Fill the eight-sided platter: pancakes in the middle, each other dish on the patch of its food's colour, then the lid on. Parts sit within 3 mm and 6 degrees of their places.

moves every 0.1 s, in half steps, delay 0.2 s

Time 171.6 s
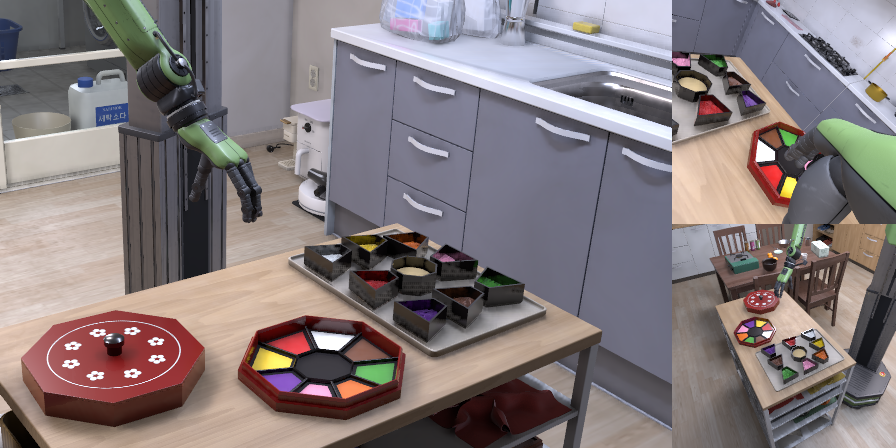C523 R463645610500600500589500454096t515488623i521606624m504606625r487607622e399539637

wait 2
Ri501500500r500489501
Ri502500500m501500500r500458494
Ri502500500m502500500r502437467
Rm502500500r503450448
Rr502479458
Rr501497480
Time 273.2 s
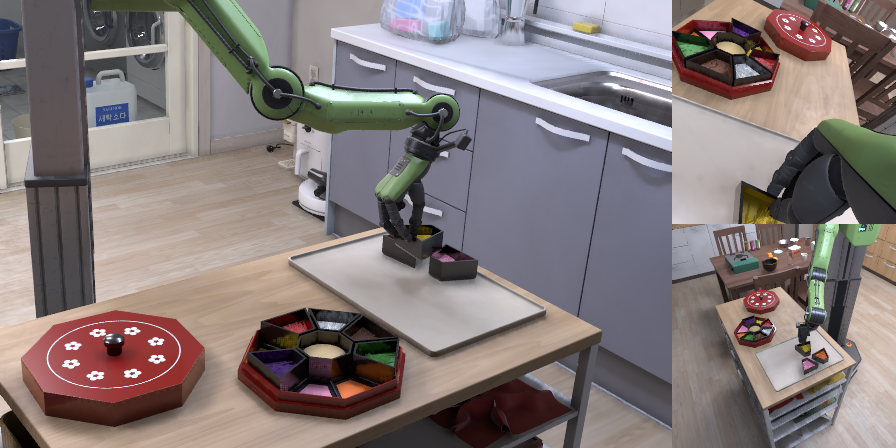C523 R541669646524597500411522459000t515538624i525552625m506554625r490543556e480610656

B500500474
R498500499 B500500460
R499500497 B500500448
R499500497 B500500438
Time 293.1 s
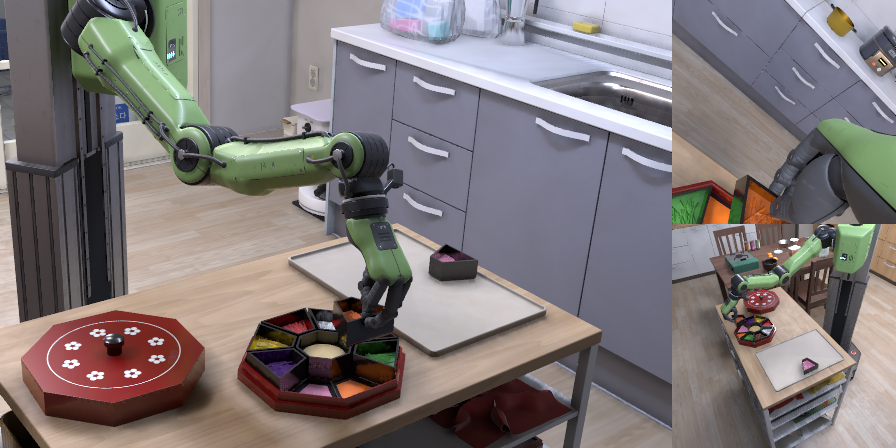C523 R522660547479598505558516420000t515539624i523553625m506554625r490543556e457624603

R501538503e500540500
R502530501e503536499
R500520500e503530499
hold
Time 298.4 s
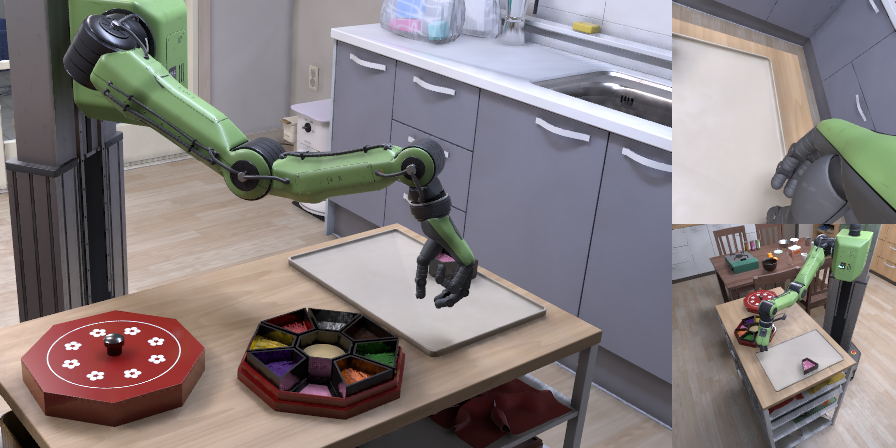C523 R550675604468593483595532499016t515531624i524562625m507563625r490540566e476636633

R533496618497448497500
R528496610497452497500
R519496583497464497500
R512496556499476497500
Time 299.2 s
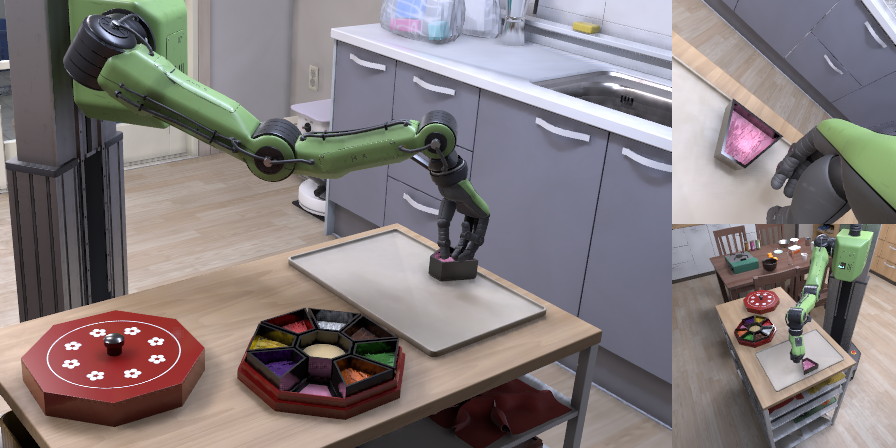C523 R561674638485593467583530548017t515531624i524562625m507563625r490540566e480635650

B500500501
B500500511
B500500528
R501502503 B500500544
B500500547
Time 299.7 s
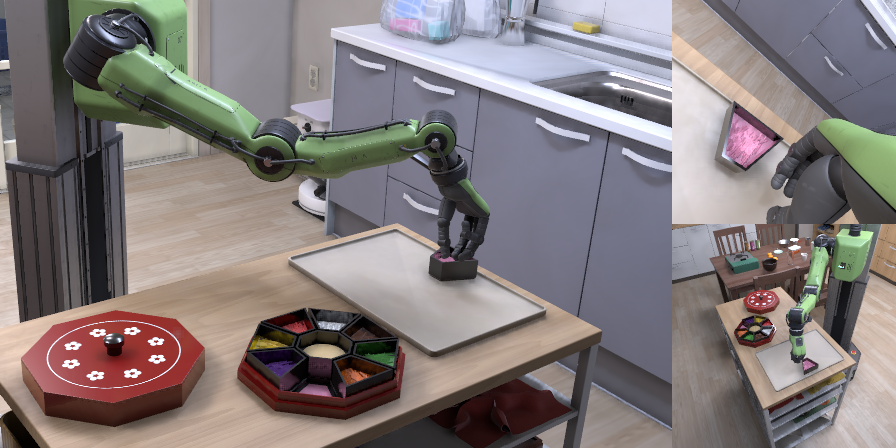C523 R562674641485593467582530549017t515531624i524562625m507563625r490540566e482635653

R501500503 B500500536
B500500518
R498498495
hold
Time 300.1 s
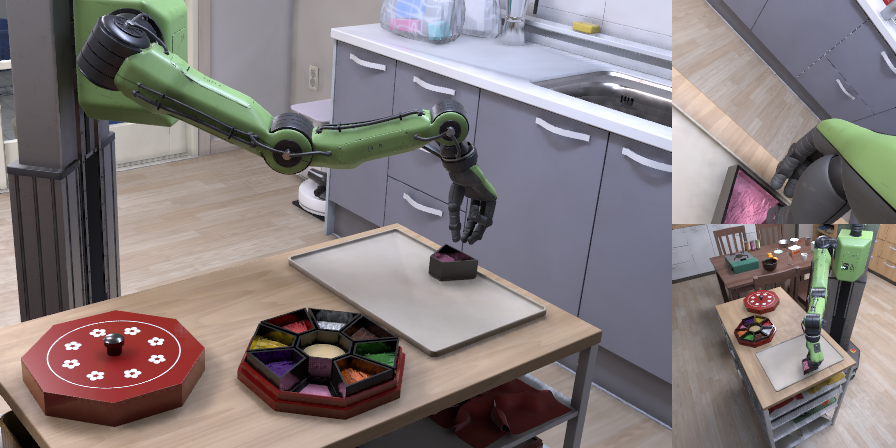C523 R568674661489593465575530558017t515531624i524562625m507563625r490540566e487635662

hold
hold
hold
R499518502
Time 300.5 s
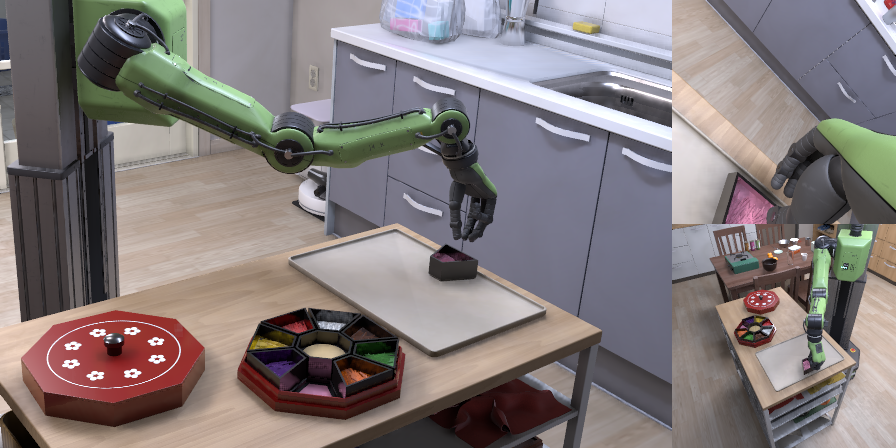C523 R568674660489593465575530558017t515531624i524562625m507563625r490540566e486635661

R499536502
R499546502
R499542502
R500528500
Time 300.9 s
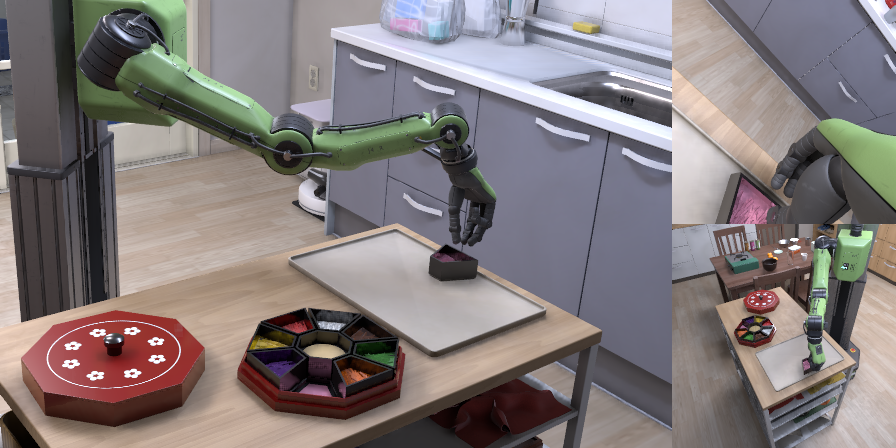C523 R568678661489593466575530558017t515531624i524562625m507563625r490540566e486636661

hold
hold
R499498502
Rt500504500i500497500m500496500
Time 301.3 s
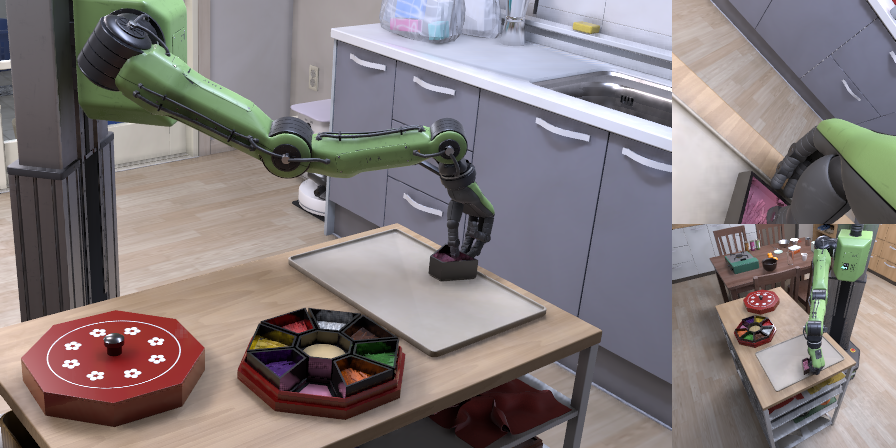C523 R568683660489593466575530558017t515531624i524562625m507563625r490540566e485637661

Rt500505500i500496500m500495500
Rt500505500i500496500m500495500
Rt500505500i500496500m500495500
Rt500504500i500496500m500495500
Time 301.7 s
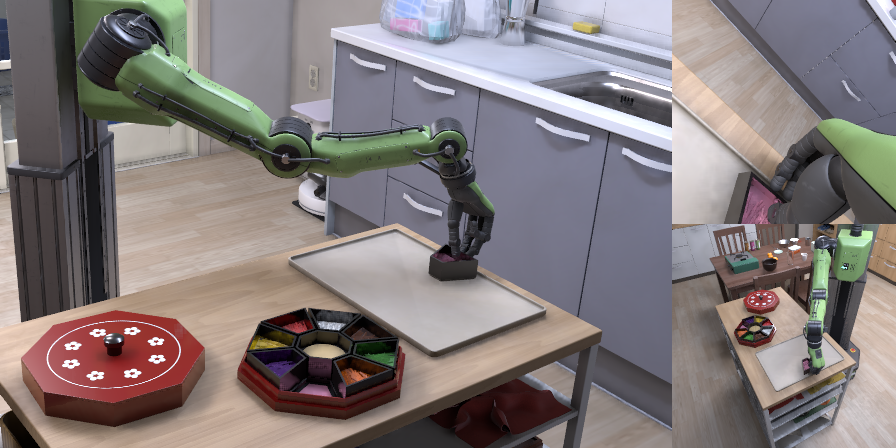C523 R568683661489593466575530558008t515535624i524559625m507558625r490540566e485637661

Rt500505500i500495500m500495500
Rt500503500i499495500m500495500
Rt500503499i499499500m499499499
Rt501508497i499498499m499498498r500500499
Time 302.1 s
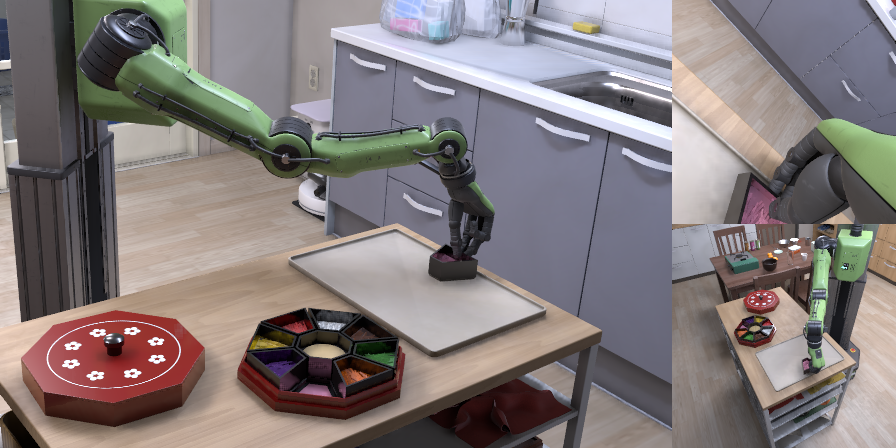C523 R568683661489593466575530558001t515538625i524555626m507554626r490540566e485637661

Rt501512495i499497498m499497497r500500497
Rt501510496m500496498
Ri499495498m500494498r500500497
Rr500500497
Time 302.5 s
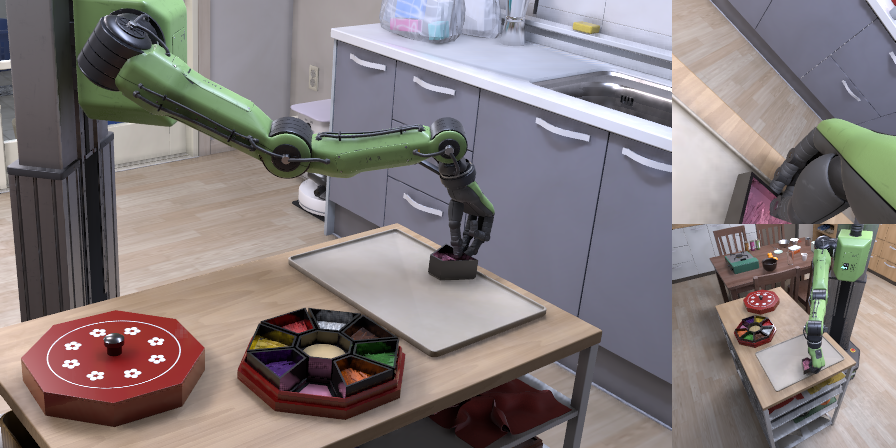C523 R568683661489593466575530558000t515540624i524555625m506554625r490541564e485637661

hold
Rm499496498r500500497
R500496500
R500482500r500501497
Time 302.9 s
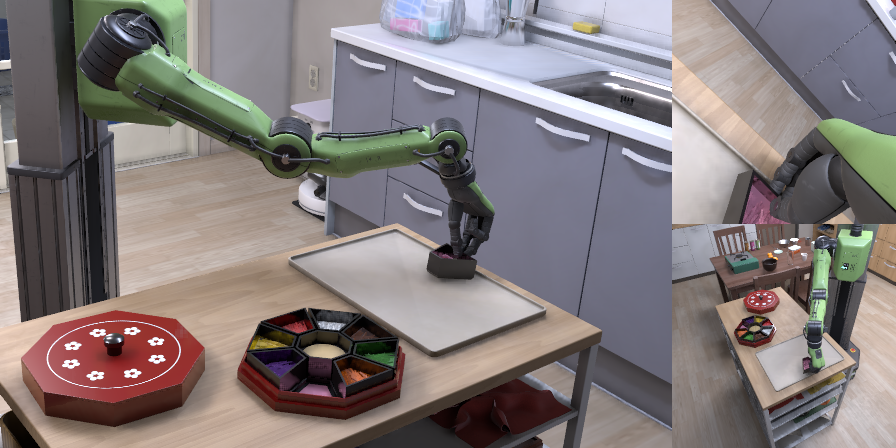C523 R568683661489593466575530558000t515539624i524555625m506553625r490541560e485637661

R500464500
R500444500
R500436496500502500500t500509497r500501499
R499448476501510498500
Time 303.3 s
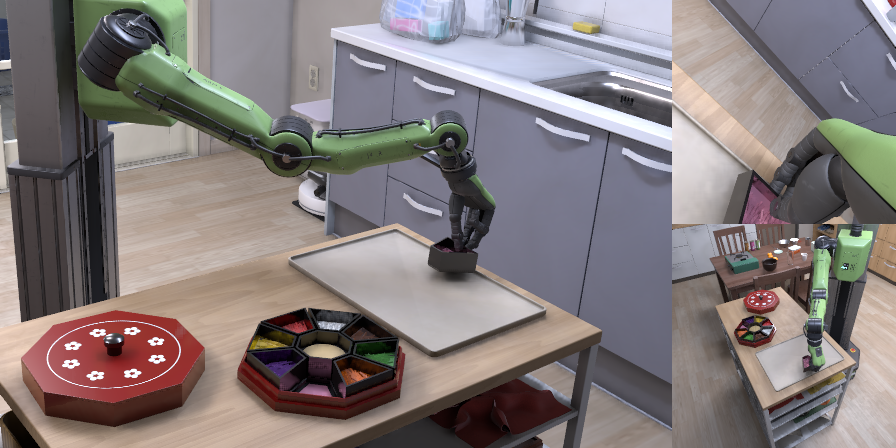C523 R568677661489593466575530558000t515539624i524555625m506553625r490541557e486636661

R499466452502522494500
R495486425503534493500
R492494405503542493500
R483498386503548493500
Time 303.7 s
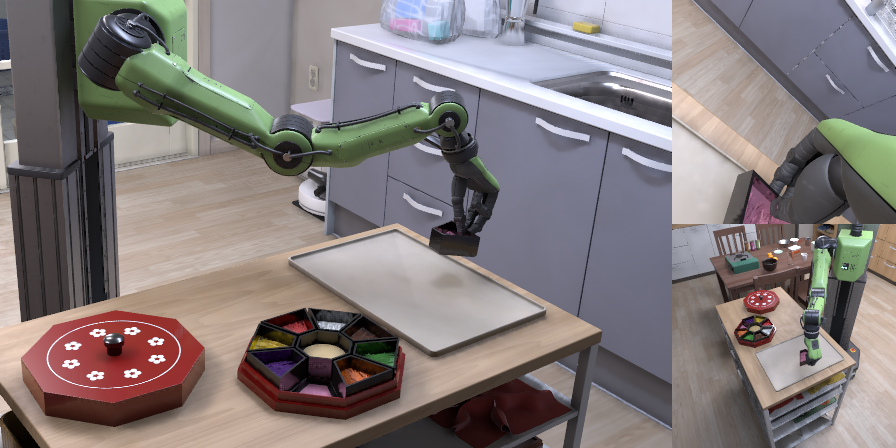C523 R568669655489594468582527550000t515539624i524555625m506553625r490542556e486635659

R475498374503552493500
R466502368500554494500
R459502370501554496500
R451502373501554498500
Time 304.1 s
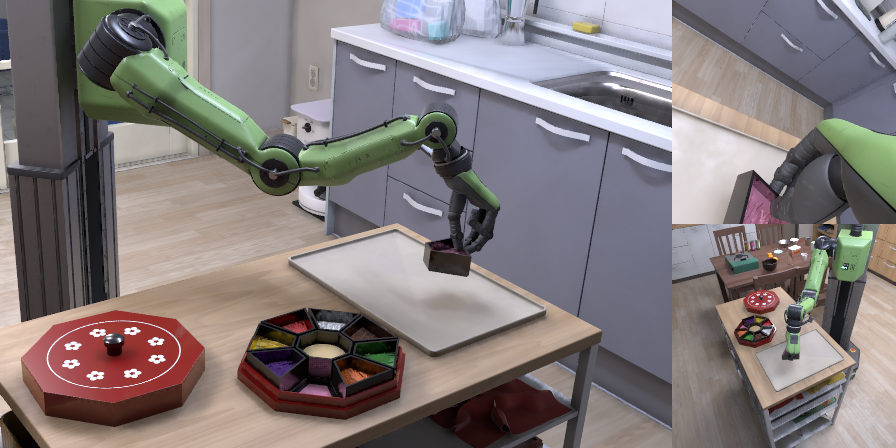C523 R563669628483595476597521515000t515539624i524555625m506553625r490542556e481642644

R446502375501552498500
R441504378500552500500
R436502378500554500500
R431502380499556502500
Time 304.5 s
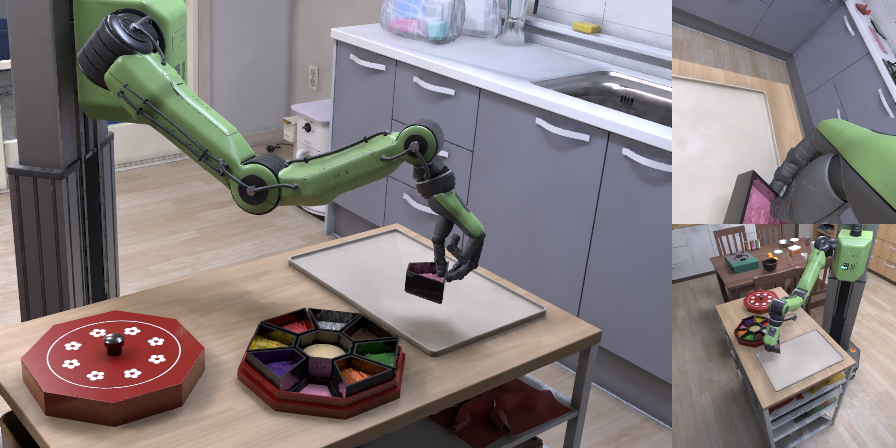C523 R552669603476596484595520477000t515539624i524555625m506553625r490542556e475645630

R428500383499558502500
R424500386502562501500
R419500389502564501500
R416500392500566500500
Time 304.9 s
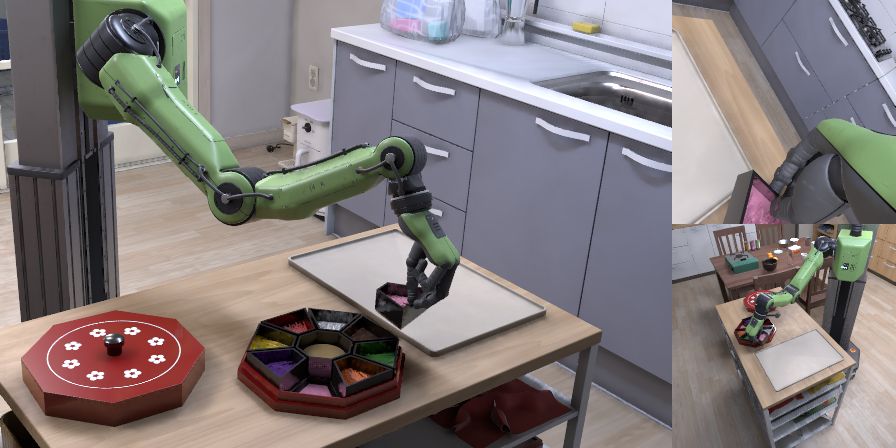C523 R538670579472596496578521440000t515539624i524555625m506553625r490542556e467644616

R413498395500568500500
R410498400500570500500
R412498407498568499500
R415496417496566499500
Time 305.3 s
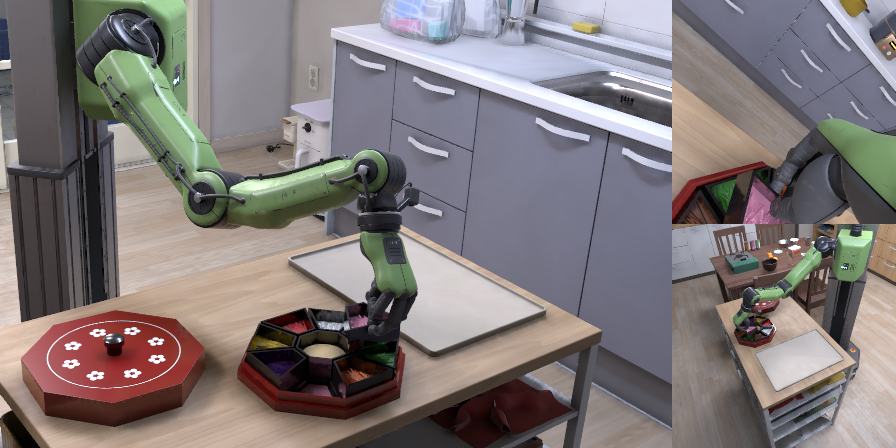C523 R520670558473596511541521411000t515539624i524555625m506553625r490542556e459641604

R421496428496562499500
R438496445496548499500
R460496465496530499500
R480496486498514499500t499509498i499495498r500501499
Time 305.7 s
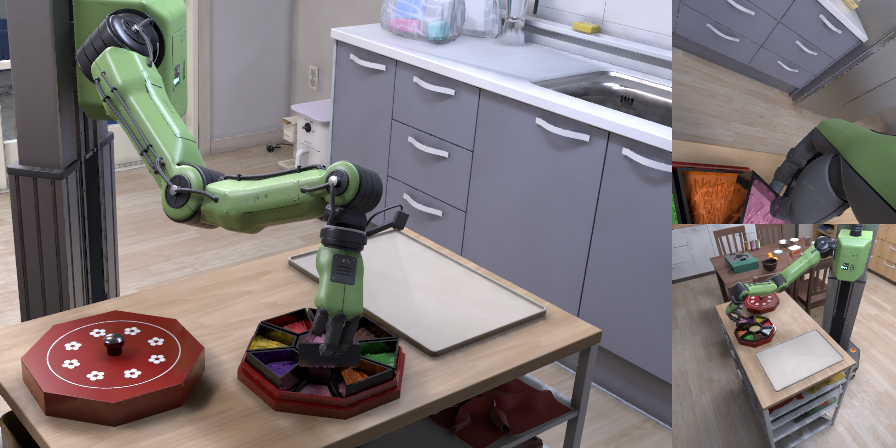C523 R505669543481596519500519402000t515539624i524554625m506553625r490542556e453636596

hold
hold
hold
R498512499502506501500
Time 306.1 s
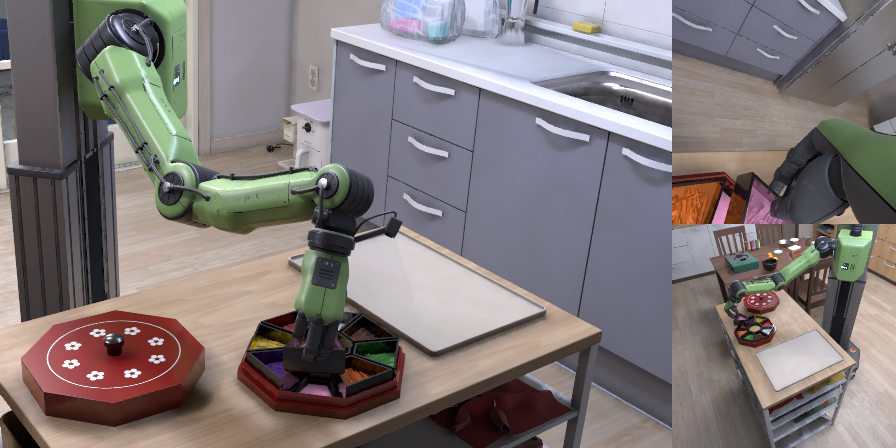C523 R503669541482597519493518402000t514539625i524554625m506553625r490543555e452636595

R496526499503512499500
R498542499
R499550502
R499546502502500501500
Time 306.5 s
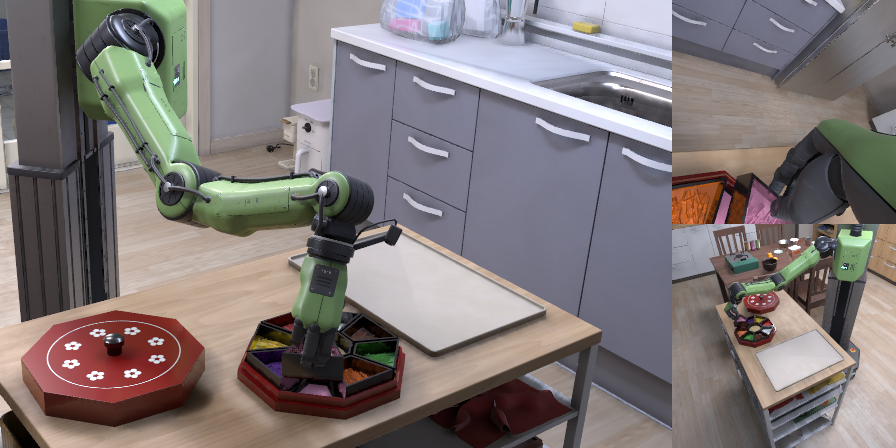C523 R502674541484596521488519403000t514539625i524554625m506553625r490543555e452637596

R500532500
R500524500500500500500
R500518500
R500510500
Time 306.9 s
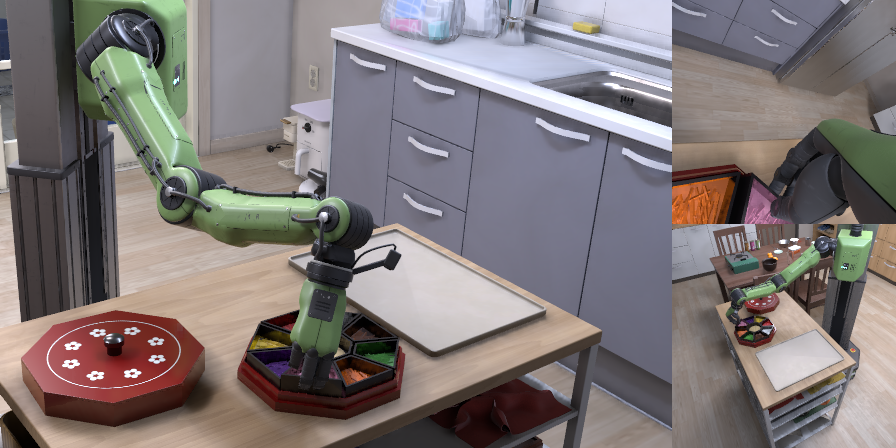C523 R502682541483596522488520403000t514539625i524554625m506553625r490543555e452638597

hold
R499502502
hold
Rt500507497i499497499m500496498
Rt500502499i500499499m500499499
Rt500499500i500501500m500501500
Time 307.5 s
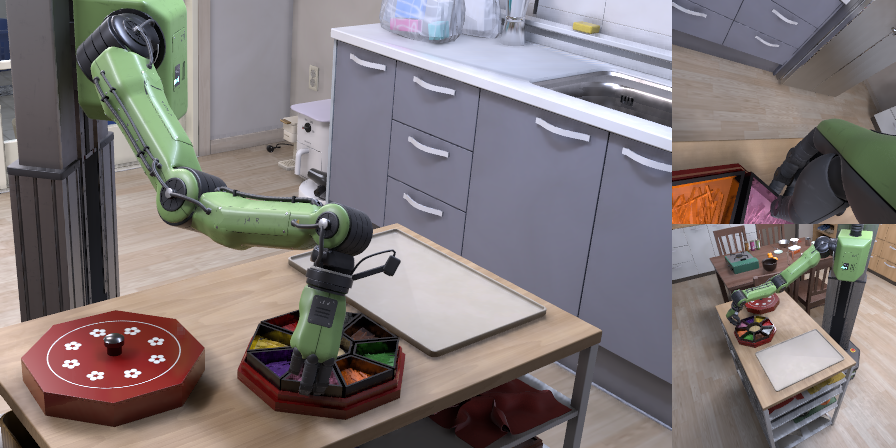C523 R502683541483596521488519403000t514539624i524554625m506553625r490543555e452639597

Rt500498500i500502500m500502500
Rt500497500i500503500m500503500
Rt500496500i500504500m500504500
Rt500493500i500506500m500507500r500498504
Rr500497506
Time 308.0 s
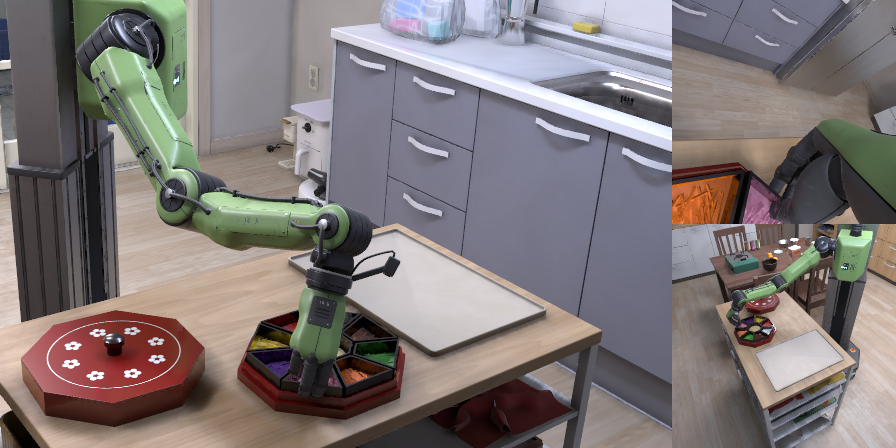C523 R502683541483596521488520403005t514537625i524557625m506556625r490543555e452639597

Rr500497507
Rt501499500r500499506
Rr500500504
hold
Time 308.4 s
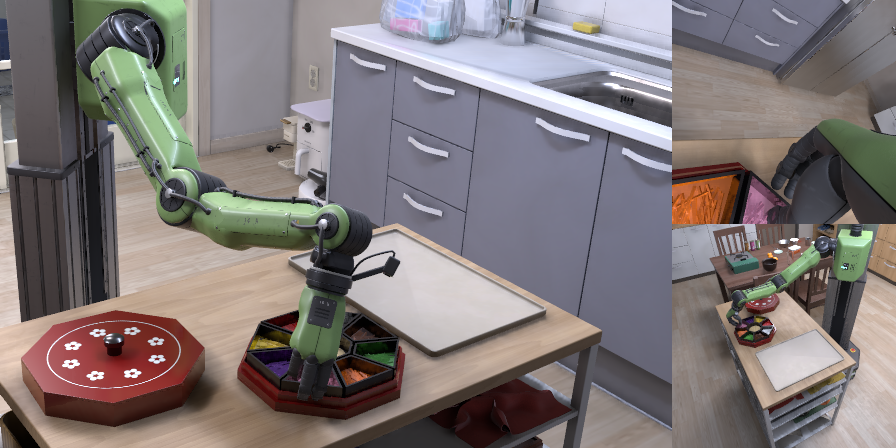C523 R502683541483596521488520403017t514531624i524562625m506562625r490540562e452639597

Rr500500501
Rr500500501
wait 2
R500494500e500494500
R500482500e500484500
R500470500e500470500
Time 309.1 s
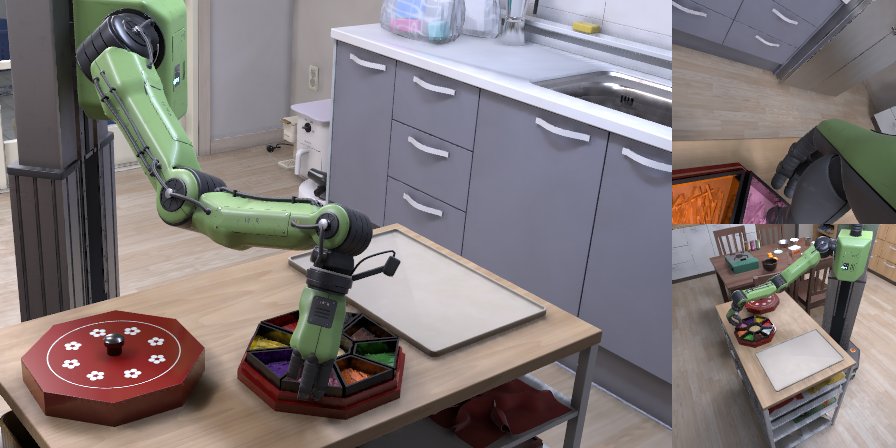C523 R502683541483596521488520403017t515531625i524562625m506563625r490540566e452639597

R500460500e500460500
R499450502e500454500
R499444502e501452498
R500448500e500454500
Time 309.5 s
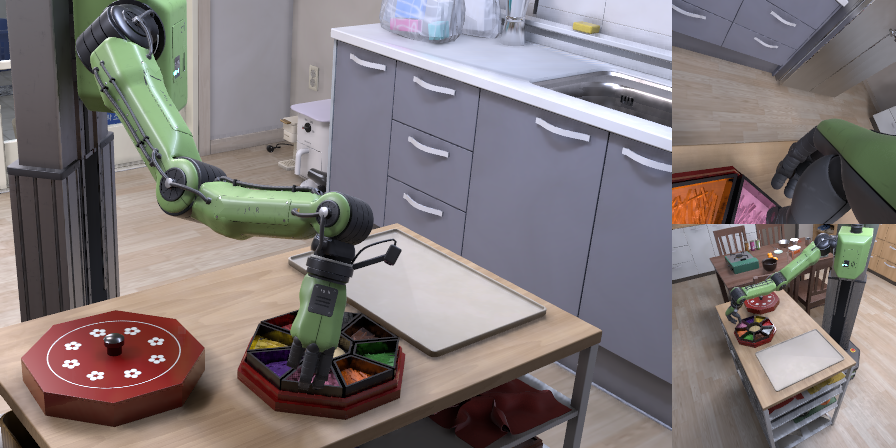C523 R502676541483596521488520403017t515531625i524562625m506563625r490540566e452631597

R500454500e500456500
R500458500e500458500
R500460500e500460500
R500462500e500460500
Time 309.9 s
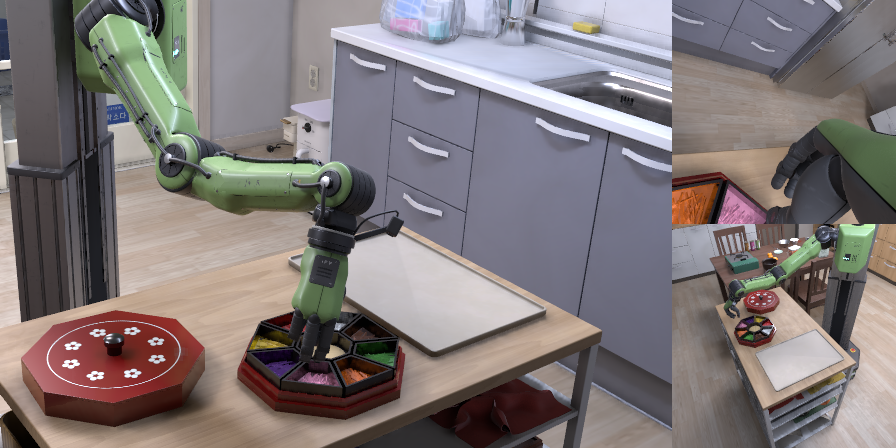C523 R502666541483596521488520403017t515531625i524562625m506563625r490540566e452622597

R500458500e500458500
R499456502e500458500
R499456502e500458500
R500458500e500458500
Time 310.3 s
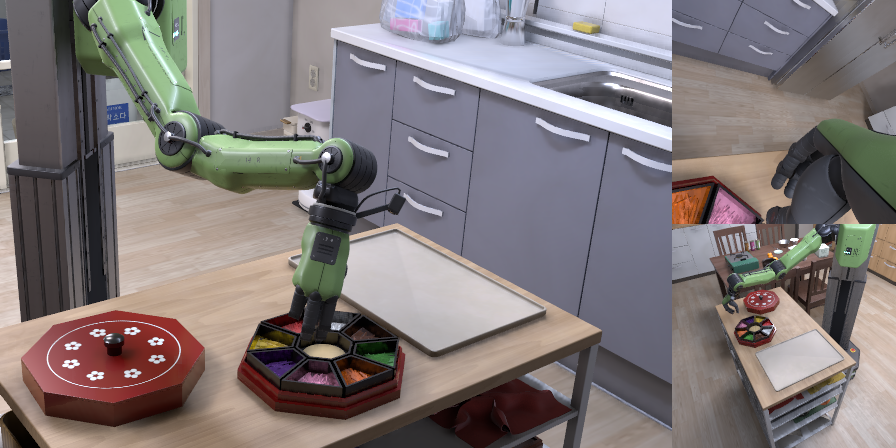C523 R502657541483596521488520403017t515531625i524562625m506563625r490540566e452613597

R500460500e500458500
R502458501e500458500
R502460501e500458500
R500458500e500458500
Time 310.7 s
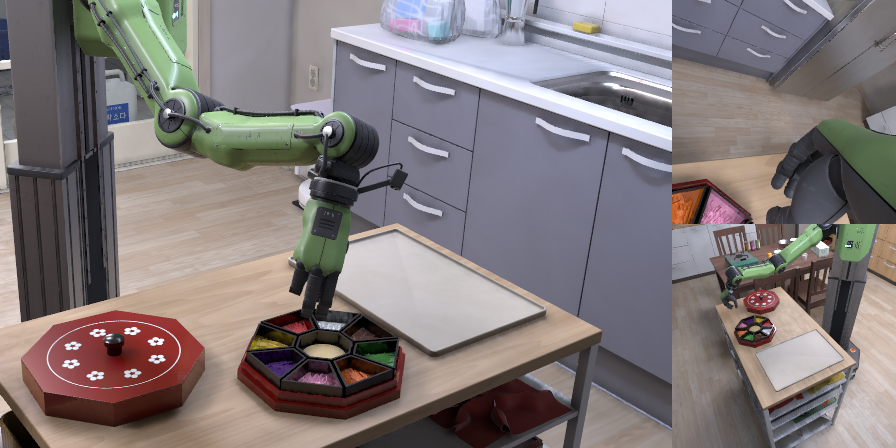C523 R502648541483596521488520403017t515531625i524562625m506563625r490540566e452604597

R499460502e500458500
R499466502e499460502
R500478500e499470502
Re499486502
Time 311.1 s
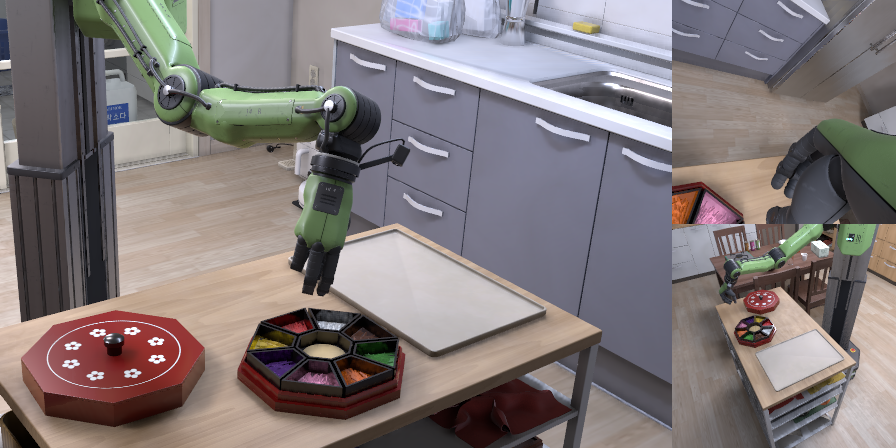C523 R502640541483596521488520403017t515531625i524562625m506563625r490540566e452596597

hold
hold
hold
hold
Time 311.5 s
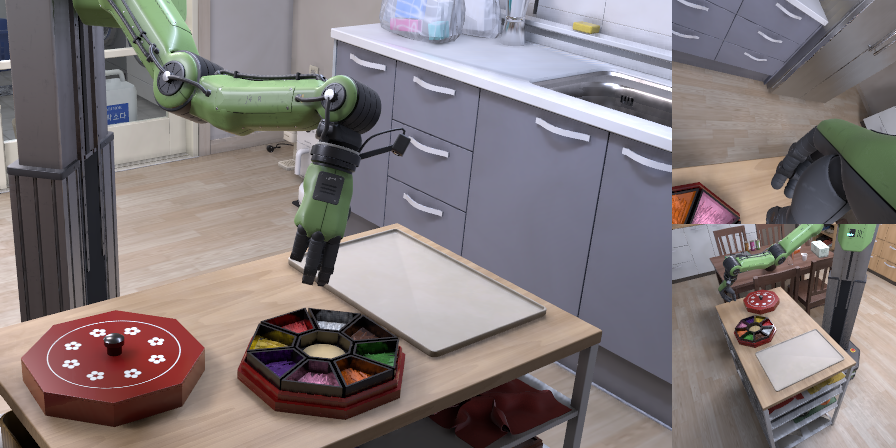C523 R502638541483596521488520403017t515531625i524562625m506563625r490540566e452594597

R501506503496492500500t500496500i500505500m500505500
R501520503489484500500t500488500i500513500m500513500
R500540506481472499500t500487500i500513501m500513500
R496552509475460497500
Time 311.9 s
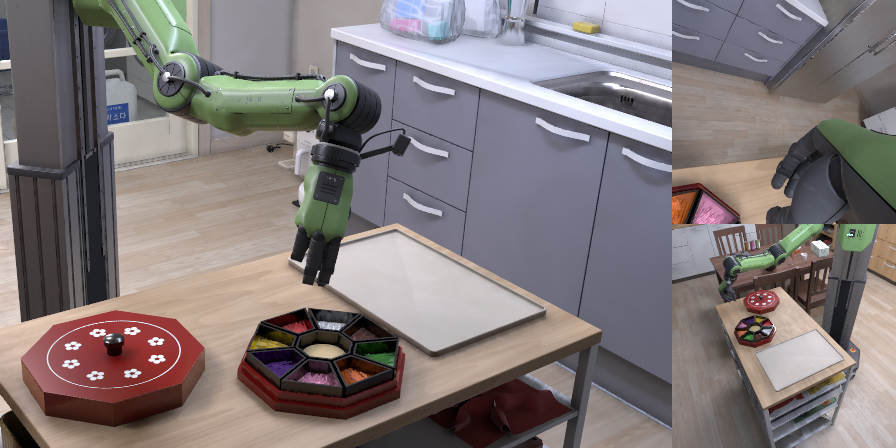C523 R502639541483597519492518402022t515528625i524565625m506565625r490540566e450597598

R491558518471448497500
R486558525471442497500i500501500
R482556536474440496500
R477550542475440497500
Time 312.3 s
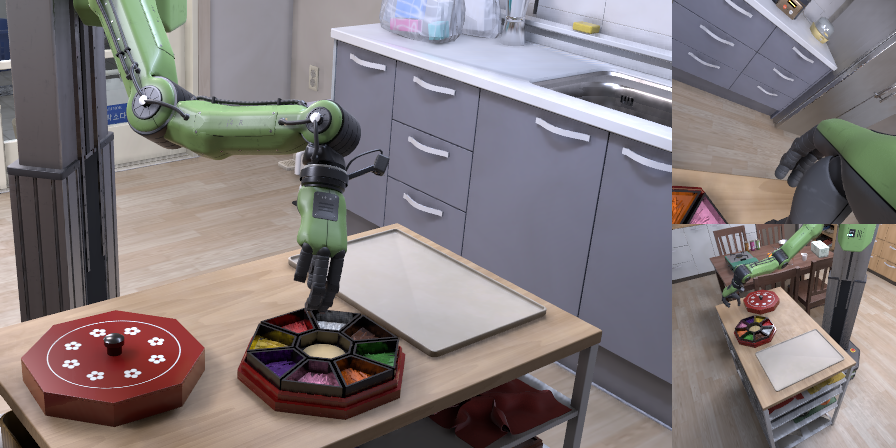C523 R501650543482598495522499403044t515517625i524576626m506577625r490540566e433610600

R472546549477438498500
R465544555481436499500
R461538562483436500500
R458534567487436501500
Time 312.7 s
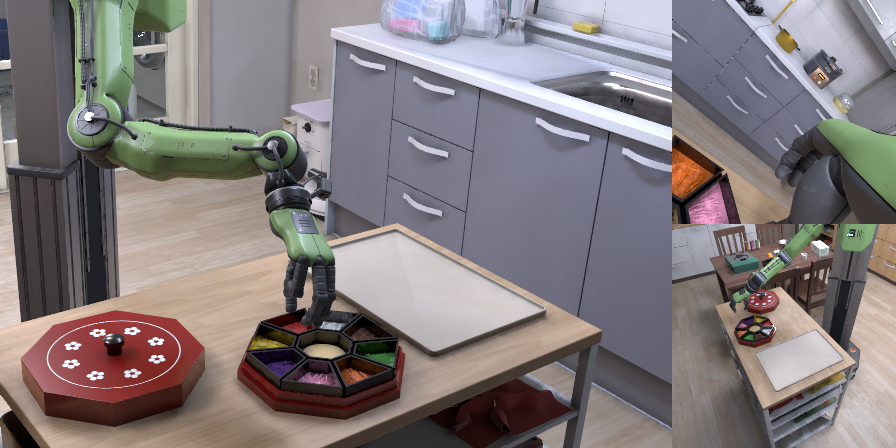C523 R496660550491595471562483423045t515517625i524577626m506577625r490540566e409614600

R454530572490434503500
R450528577492434503500
R448524578496436505500
R450518573498444506500
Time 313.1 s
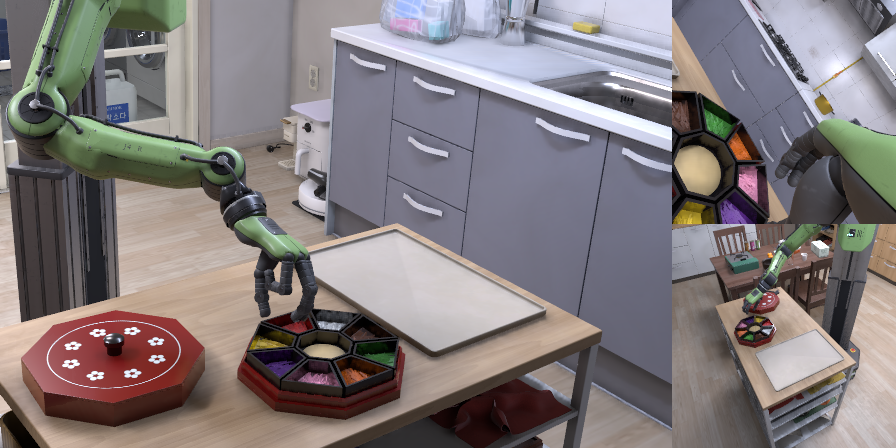C523 R488666564506592461590478462045t515517625i524577626m506577625r490540566e389607596

R459512555500458504500
R471508536501472503500
R484504518501486503500
hold
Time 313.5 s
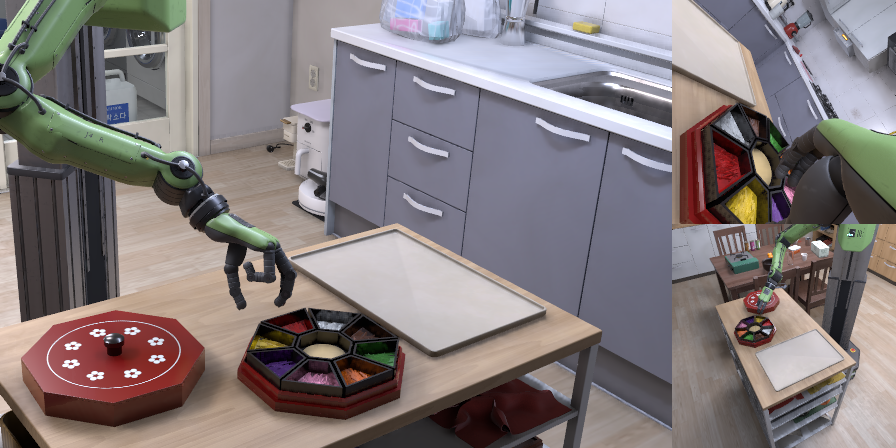C523 R479669577517592464598480497045t515517625i524577626m506577625r490540566e380597592

hold
hold
hold
hold
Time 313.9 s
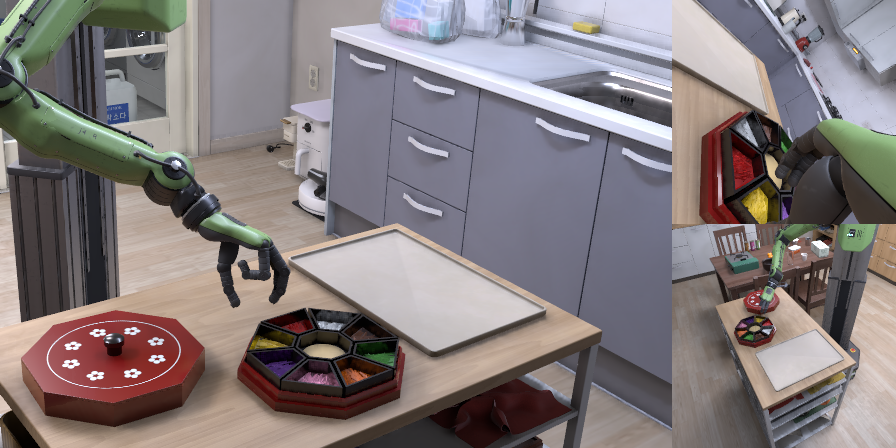C523 R478670579518592465598481500045t515517625i524577626m506577625r490540566e380596592

R499498497
hold
R501500498
hold
hold
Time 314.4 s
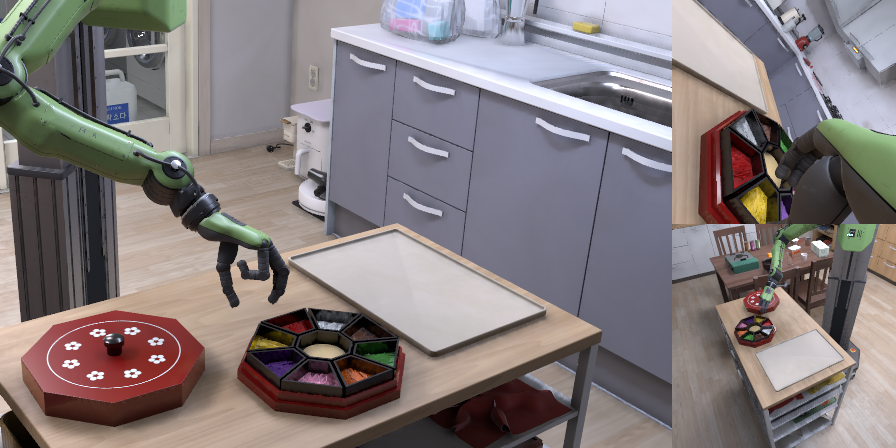C523 R478670578517592465598481500045t515517625i524577626m506577625r490540566e380596591

hold
B500500491
B500500476
B500500456
R496500499 B500500442
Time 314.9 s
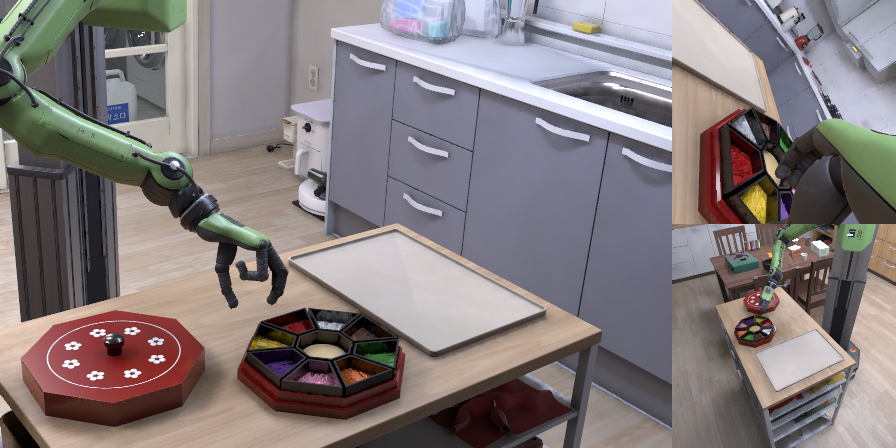C523 R475670576516592464598481497045t515517625i524577626m506577625r490540566e377596592

B500500433
B500500430
B500500431
B500500437
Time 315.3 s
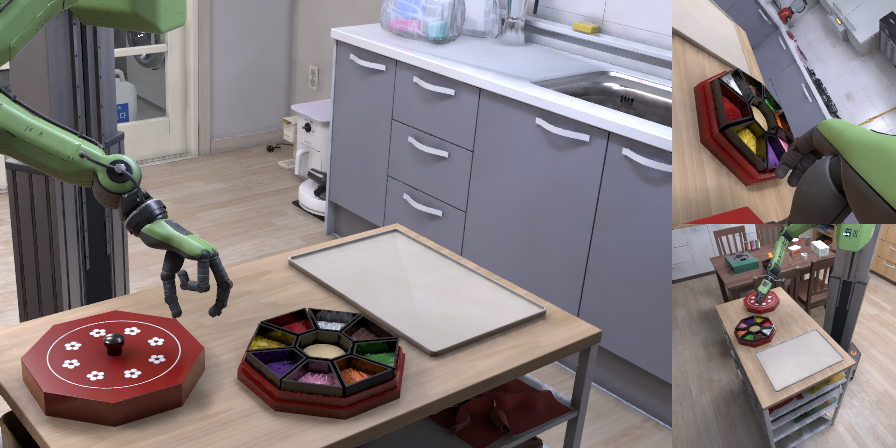C523 R450670565510592462596481480045t515517625i524577626m506577625r490540566e357596598

B500500449
B500500465
B500500484
R504498501
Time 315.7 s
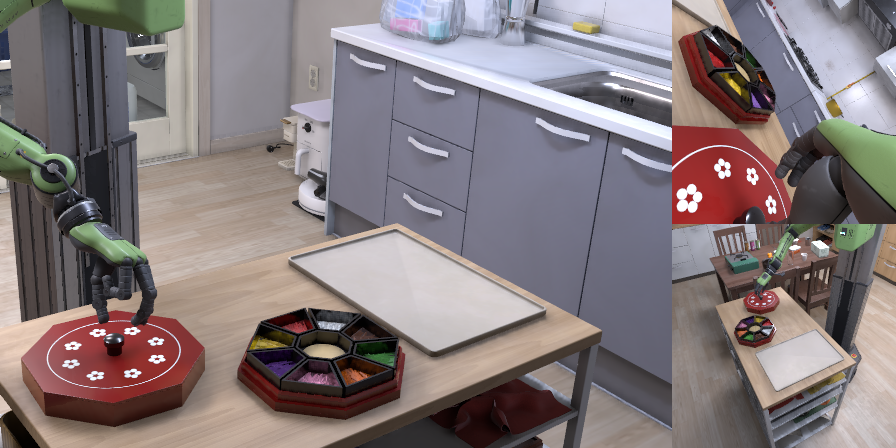C523 R428670558504592461592481465045t515517625i524577626m506577625r490540566e342596605

R504498501500500500500
hold
hold
hold
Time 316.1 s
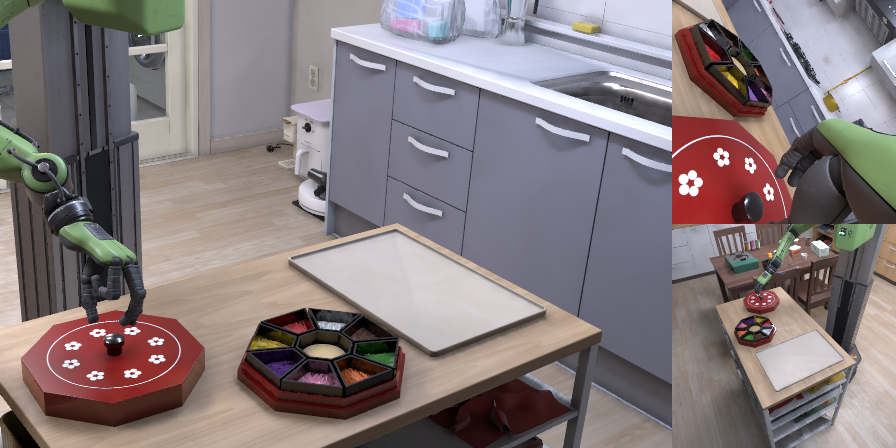C523 R428670558504592461592481465045t515517625i524577626m506577625r490540566e341596606

R502508501
R504516501498500499500
R504528501497500497500
R503536503
